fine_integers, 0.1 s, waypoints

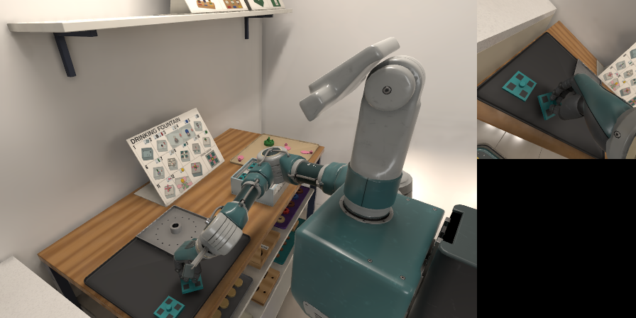R 407 128 928, 0 -1 -100, 97 23 0, 7, tips 15 37 125, 24 58 125, 6 59 125, -10 41 61, -22 40 56. Base. Camera -43 392 1565, 61 -63 -48, -73 -68 -3
40717,12838,92751,19453,24600,-44,660,1497,3696,12486,2391,5813,12518,603,5900,12525,-1016,4084,6113,-2165,4036,5551,0,0,0

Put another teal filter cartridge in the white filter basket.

41569,8874,94919,19682,24507,-13,0,1548,4333,12259,2344,5589,12408,602,5607,12414,-953,4024,6154,-2141,4035,5550,-13,16,-3
